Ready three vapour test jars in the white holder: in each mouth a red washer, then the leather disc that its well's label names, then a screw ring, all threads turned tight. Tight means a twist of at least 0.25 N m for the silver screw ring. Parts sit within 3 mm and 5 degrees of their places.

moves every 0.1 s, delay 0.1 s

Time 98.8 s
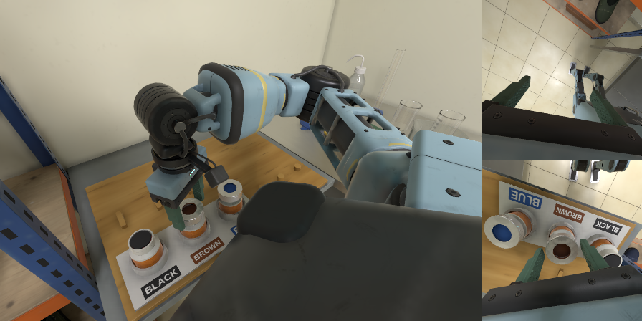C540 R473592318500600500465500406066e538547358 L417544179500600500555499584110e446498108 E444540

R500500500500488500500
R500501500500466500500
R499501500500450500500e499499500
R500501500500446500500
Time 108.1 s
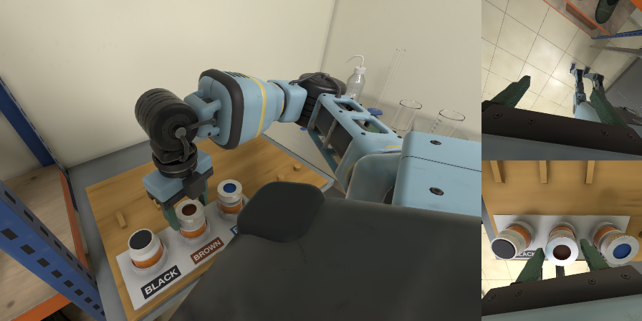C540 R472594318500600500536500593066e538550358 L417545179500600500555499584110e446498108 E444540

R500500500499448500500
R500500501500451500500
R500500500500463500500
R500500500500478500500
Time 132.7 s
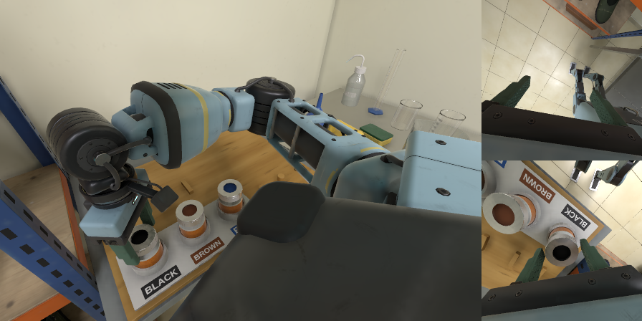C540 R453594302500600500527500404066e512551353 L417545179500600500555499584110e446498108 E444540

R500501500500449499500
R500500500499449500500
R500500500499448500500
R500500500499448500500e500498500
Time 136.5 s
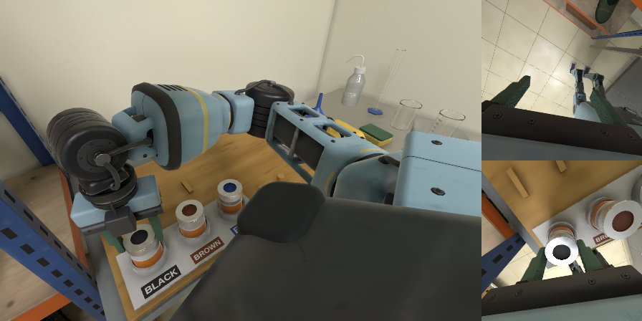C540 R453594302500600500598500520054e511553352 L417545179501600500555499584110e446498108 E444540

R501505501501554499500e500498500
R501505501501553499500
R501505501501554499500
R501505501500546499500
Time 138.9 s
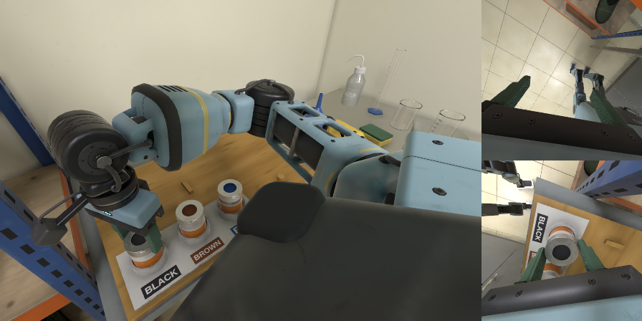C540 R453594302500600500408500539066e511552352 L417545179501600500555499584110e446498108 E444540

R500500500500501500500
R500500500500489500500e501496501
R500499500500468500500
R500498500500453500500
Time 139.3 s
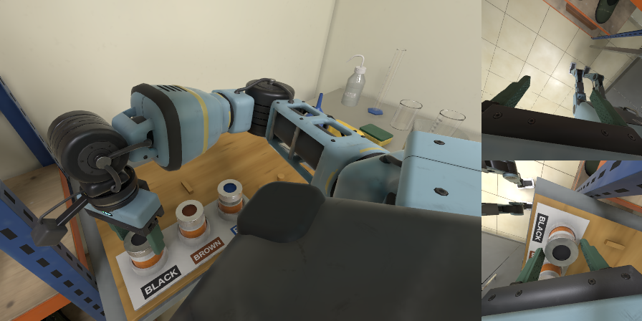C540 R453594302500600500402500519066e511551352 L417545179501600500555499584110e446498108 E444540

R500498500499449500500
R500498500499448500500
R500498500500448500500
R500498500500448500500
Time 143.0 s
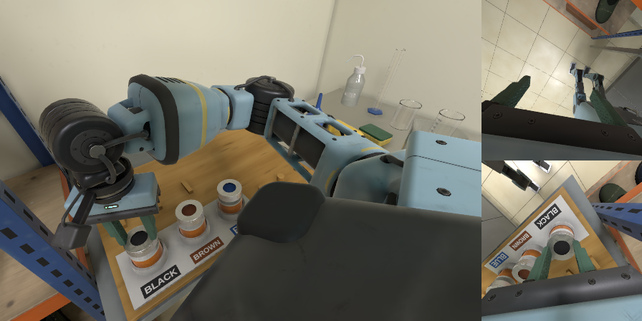C540 R453590302499600500408500460040e511550352 L417545179501600500555499584110e446498108 E444540

R501501500
hold
hold
R500492500
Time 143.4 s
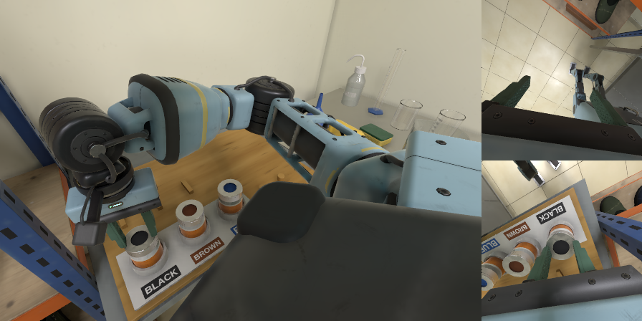C540 R453590302499600501410499456040e511551352 L417545179500600500555499584110e446498108 E444540

R500481500e499484500
R499469500e499470499
R500461500499500499540e501461498
R500457500499500499540e501461496
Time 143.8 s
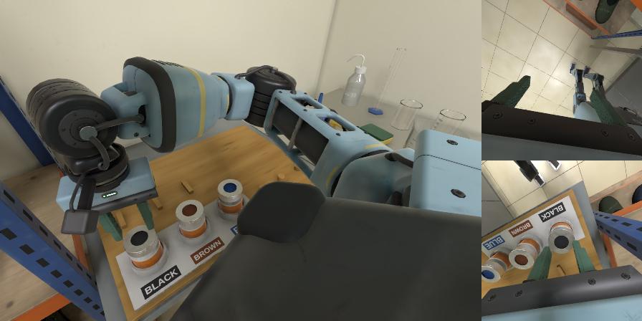C540 R453580302499600501410500457040e511539352 L417545179500600500555499584110e446498108 E444540

R500459500499500500540e501464494
R500468500500500500540e502472495
R500478500500500500539
R500489500 L500500500
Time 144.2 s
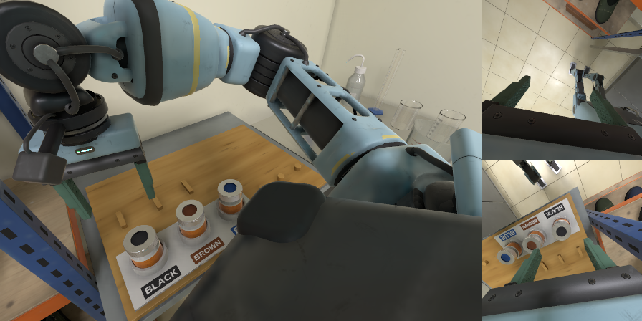C540 R453565302500600500410500456093e511528350 L417545179500600500555499584110e446498108 E444540

hold
hold
hold
hold
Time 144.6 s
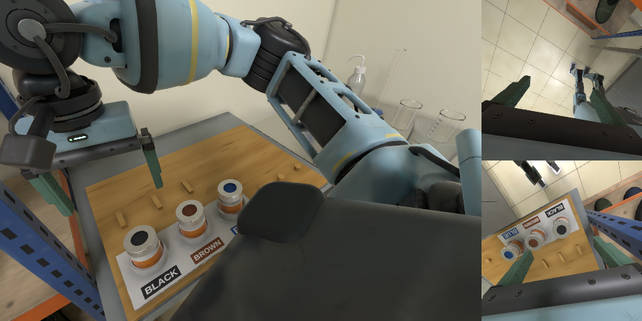C540 R453563302500600500410500456110e511527350 L417545179500600500555499584110e446498108 E444540

hold
hold
hold
hold
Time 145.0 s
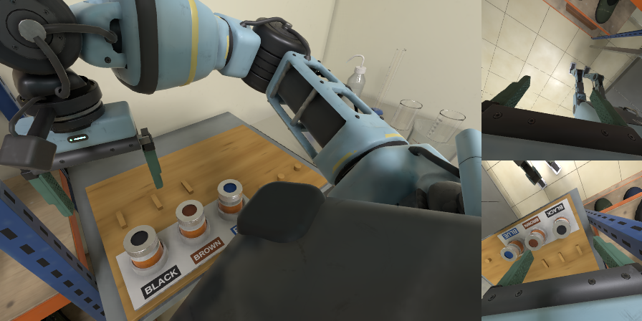C540 R453563302500600500410500456110e511527350 L417545179500600500555499584110e446498108 E444540

hold
hold
hold
hold
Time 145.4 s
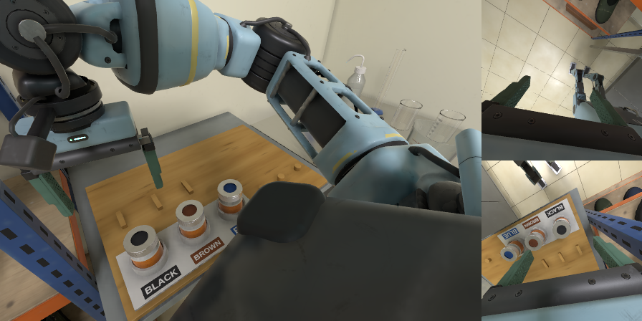C540 R453563302500600500410500456110e511527350 L417545179500600500555499584110e446498108 E444540

done
